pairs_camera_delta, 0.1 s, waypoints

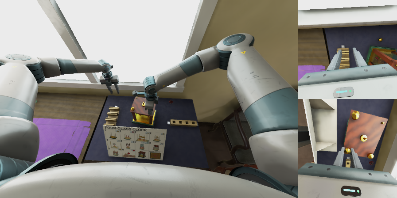R 9 84 698, 0 58 81, 15 -80 58, 25. L -290 -60 854, 0 59 81, 100 -4 2, 46. Base. Camera 1637, 0 -58 -81

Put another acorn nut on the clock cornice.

R: position x=+8 y=+2 z=-1 rotation rx=+0.1 ry=+0.4 rz=+0.3 grip=-10 | L: position x=+1 y=+0 z=+0 | base forward=+0 left=+1 turn_left=+0.0
